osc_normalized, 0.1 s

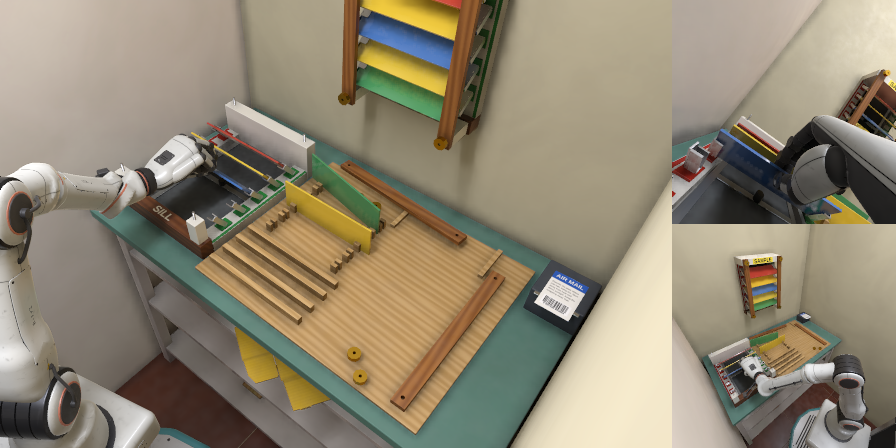R 737 120 100, 64 -17 -75, 72 -19 66, 0, tips 21 58 176, 33 78 178, 12 78 178, -14 61 79, -31 60 72. Base. Camera -129 -638 1034, 64 28 -72, 42 -91 2

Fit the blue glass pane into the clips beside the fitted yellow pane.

[0.011, -0.007, -0.003, 0.000, 0.000, 0.000, 1.00, 0.002, 0.008, -0.005, 0.002, -0.008, -0.004, 0.000, -0.007, -0.006, 0.000, 0.000, 0.000, 0.000, 0.000, 0.000, 0.000, 0.000, 0.000]
